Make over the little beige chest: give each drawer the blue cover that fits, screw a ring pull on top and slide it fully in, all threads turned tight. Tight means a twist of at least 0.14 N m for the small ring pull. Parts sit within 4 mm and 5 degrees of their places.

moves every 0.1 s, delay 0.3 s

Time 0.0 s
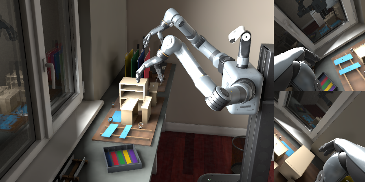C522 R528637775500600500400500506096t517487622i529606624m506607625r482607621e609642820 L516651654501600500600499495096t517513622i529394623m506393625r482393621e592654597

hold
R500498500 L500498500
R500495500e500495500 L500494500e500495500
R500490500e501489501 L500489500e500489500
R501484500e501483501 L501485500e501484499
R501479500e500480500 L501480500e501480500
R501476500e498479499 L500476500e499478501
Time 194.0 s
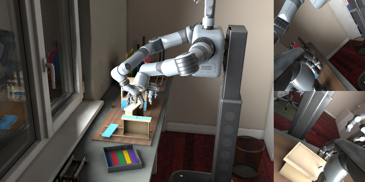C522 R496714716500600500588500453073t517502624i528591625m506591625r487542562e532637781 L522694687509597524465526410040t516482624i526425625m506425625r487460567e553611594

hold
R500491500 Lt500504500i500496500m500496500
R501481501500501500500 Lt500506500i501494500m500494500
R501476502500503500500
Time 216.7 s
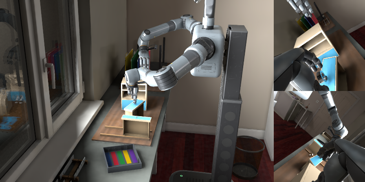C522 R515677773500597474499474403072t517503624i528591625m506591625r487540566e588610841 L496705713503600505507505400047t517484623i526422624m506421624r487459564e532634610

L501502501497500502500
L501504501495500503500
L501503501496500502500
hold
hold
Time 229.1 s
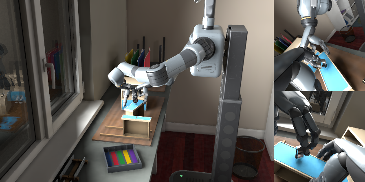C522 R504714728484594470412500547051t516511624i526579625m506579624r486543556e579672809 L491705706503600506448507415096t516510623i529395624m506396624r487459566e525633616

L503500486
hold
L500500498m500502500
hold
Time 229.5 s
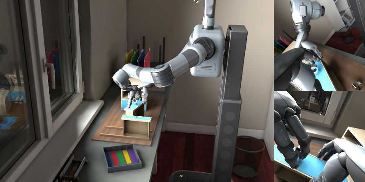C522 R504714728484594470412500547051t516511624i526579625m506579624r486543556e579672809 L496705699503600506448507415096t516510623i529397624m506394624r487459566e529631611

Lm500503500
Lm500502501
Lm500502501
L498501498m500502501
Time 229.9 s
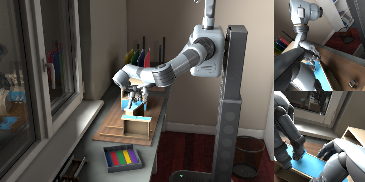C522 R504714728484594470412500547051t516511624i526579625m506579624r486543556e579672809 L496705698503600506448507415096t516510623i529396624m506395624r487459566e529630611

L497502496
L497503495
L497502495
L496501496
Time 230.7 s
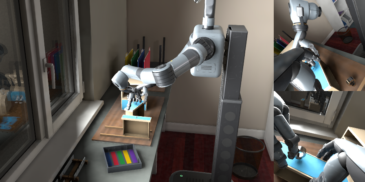C522 R504714728484594470412500547051t516511624i526579625m506579624r486543556e579672809 L494706696503600506448507415096t516510623i529396624m506397625r487459566e530631610

L494500500
L494500500m500500499
L494500501
L494500502m500499499
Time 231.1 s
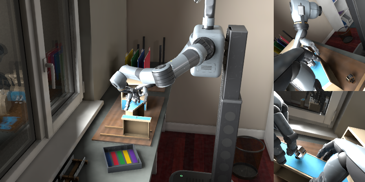C522 R504714728484594470412500547051t516511624i526579625m506579624r486543556e579672809 L492706695503600506448507415096t516510623i529396624m506397625r487459566e529631611

L495500503
L495500503m500498500
L495500503
L495500503
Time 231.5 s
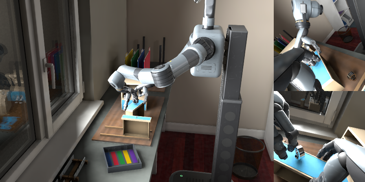C522 R504714728484594470412500547051t516511624i526579625m506579624r486543556e579672809 L490706695503600506448507415096t516510623i529396624m506397624r487459566e528632612

L495500503
L495500503
L495500503
L495500503
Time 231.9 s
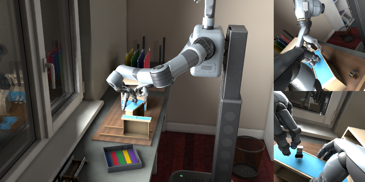C522 R504714728484594470412500547051t516511624i526579625m506579624r486543556e579672809 L487706697503600506448507415096t516510623i529396624m506396624r487459566e527633614

L495500503
L495500503
L495500504
L496500504
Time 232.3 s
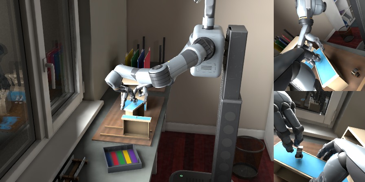C522 R504714728484594470412500547051t516511624i526579625m506579624r486543556e579672809 L485706698503600506448507415096t516510623i529396624m506396624r487459566e525633616

Rt505541489m500479493 L496500504
L496500504
L497500505
L498500506
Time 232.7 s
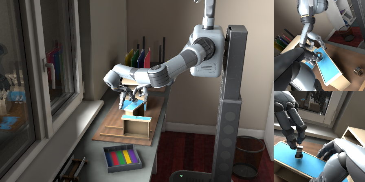C522 R504714728484594470412500547051t516511624i526579625m506579624r486543556e579672809 L483706699503600506448507415096t516510623i529396624m506396624r487459566e524634618

L498500506
L499500506
L500500506
L501500506
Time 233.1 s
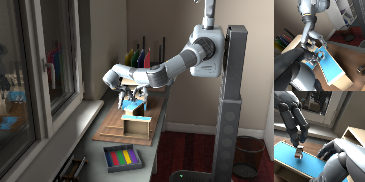C522 R504714728484594470412500547051t517511624i526579625m506578624r486543556e579672809 L482706702503600506448507415096t516510623i529397624m506396624r487459566e523635620

L501500505
L502500505
L503500505
L503500505i500501500
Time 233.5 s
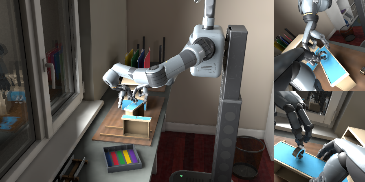C522 R504714728484594470412500547051t517511624i526579625m506578624r486543556e579672809 L482706704503600506448507415096t516510623i529397624m506396624r487459566e522635621

L503500505i500502500
L504500504i500502500
L505501503i500504501
L505501502i500505502e500498499
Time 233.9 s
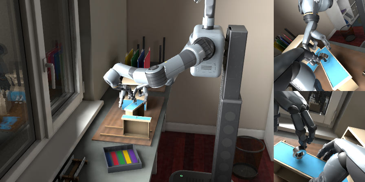C522 R504714728484594470412500547051t517511624i526579625m506578624r486543556e579672809 L483706706503600506448507415096t516510623i529399624m506396624r487459566e522636622

Li499505502e499495499
Li500504501
Li500499500
Li501493498
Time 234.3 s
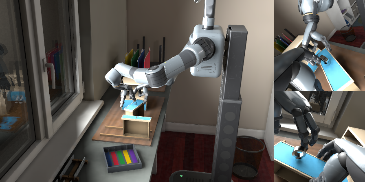C522 R504714728484594470412500547051t517511624i526579625m506578624r486543556e579672809 L485706707503600506448507415095t516510623i528403625m506396624r487459566e522635621

L500500501i501491498
L502499501i501492498
L505498500i501494498
L506498500
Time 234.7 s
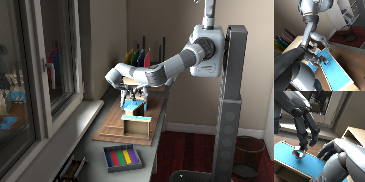C522 R504714728484594470412500547051t517511624i526579625m506578624r486543556e579672809 L485706707503600506448507415095t516510623i528402626m506396624r487459566e522634621

L506498500i500497499
L505499499
L505500498
L506500498
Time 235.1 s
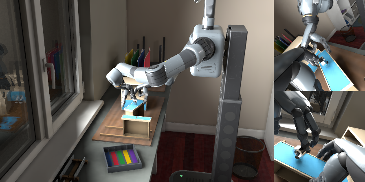C522 R504714728484594470412500547051t517511624i526579625m506578624r486543556e579672809 L487706708503600506448507415096t516510623i529398625m506396624r487459566e522634620

L506500497
L505500497i500501500
L504500497i500502501
L504500497i500502501
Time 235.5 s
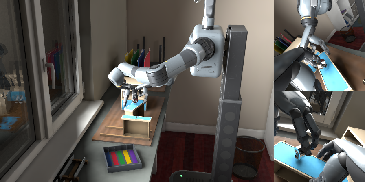C522 R504714728484594470412500547051t517511624i526579625m506578624r486543556e579672809 L489705707503600506448507415096t516510623i529393623m506396624r487459566e524634618

L505500497
L505500498
L504500497i500501500
L504500497
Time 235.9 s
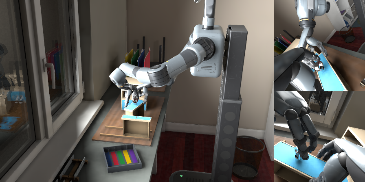C522 R504714728484594470412500547051t517511624i526579625m506578624r486543556e579672809 L491705705503600506448507415096t516510623i529395624m506396624r487459566e525633617

L505500497
L505500497
L504500496m500501501
L504500496
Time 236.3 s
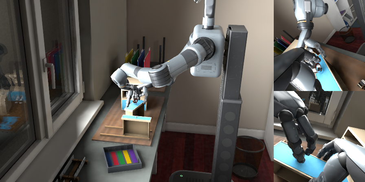C522 R504714728484594470412500547051t517511624i526579625m506578624r486543556e579672809 L493705704503600506448507415096t516510623i529399625m506396624r487459566e526633615

L504500496
L502500495m500502500
L502500495
L502500495
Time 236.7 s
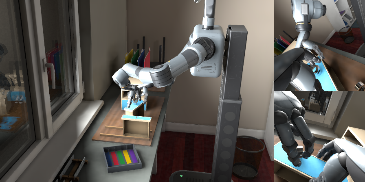C522 R504714728484594470412500547051t517511624i526579625m506578624r486543556e579672809 L495705703503600506448507415096t516510623i528401626m506395625r487459566e527632614

L501500494m500502500
L500500494
L499501494
L499501494
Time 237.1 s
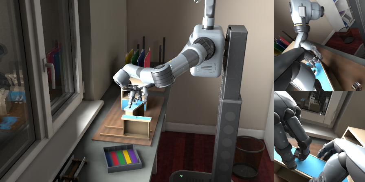C522 R504714728484594470412500547051t517511624i526579625m506578624r486543556e579672809 L496705701503600506448507415096t516510623i528401626m506396625r487459566e529631611

L498500495
L497500495
L496500495
L496500495
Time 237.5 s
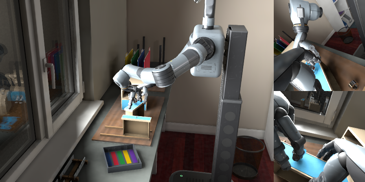C522 R504714728484594470412500547051t517511624i526579625m506578624r486543556e579672809 L496705698503600506448507415095t516510623i528401626m506396624r487459566e530631611

L496500496m500501501
L495500497
L494500498
L494500499
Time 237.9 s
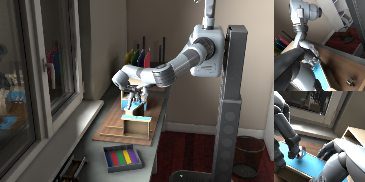C522 R504714728484594470412500547051t517511624i526579625m506578624r486543556e579672809 L495705696503600506448507415095t516510623i528401626m506397624r487459566e530630610

L494500499
L494500499
L494500500m500500499
L494500501m500499499
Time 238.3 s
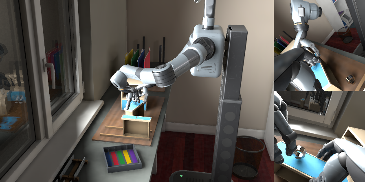C522 R504714728484594470412500547051t517511624i526579625m506578624r486543556e579672809 L493705695503600506448507415095t516510623i528401626m506397625r487459566e530631611

L494500502
L495500503
L495500503
L495500502m500499500
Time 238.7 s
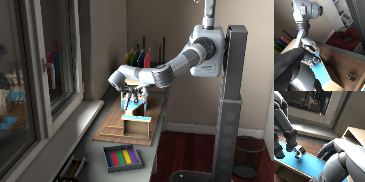C522 R504714728484594470412500547051t517511624i526579625m506578624r486543556e579672809 L490705695503600506448507415095t516510623i528401626m506397625r487459566e529631612

L495500503
L495500503
L495500503
L495500503
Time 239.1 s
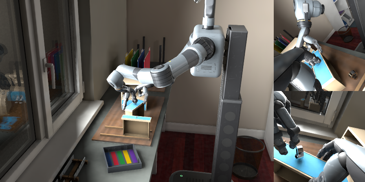C522 R504714728484594470412500547051t517511624i526579625m506578624r486543556e579672809 L488705696503600506448507415095t516510623i528401626m506396624r487459566e527632614

Rt503541489i499481496 L495500503
L495500503
L495500503
L496500504
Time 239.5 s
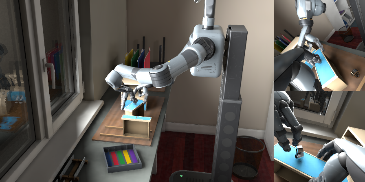C522 R504714728484594470412500547051t517511624i526579625m506578624r486543556e579672809 L486705697503600506448507415096t516510623i528401626m506396625r487459566e526633615

L496500504
L496500504
L496500504e496498504
L497500505
